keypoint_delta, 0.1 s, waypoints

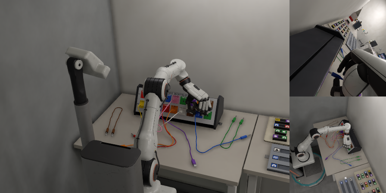R 218 1098 1671, -12 96 -24, 92 1 -39, 10, tips 25 44 155, 25 89 157, 9 62 105, -14 58 91, -31 56 83. Base. Camera 1178, -3 50 87, 100 7 0

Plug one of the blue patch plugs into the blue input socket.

R487491464506506538513508533t500499499i500499500m500500500r500500501l500500502 B500500500
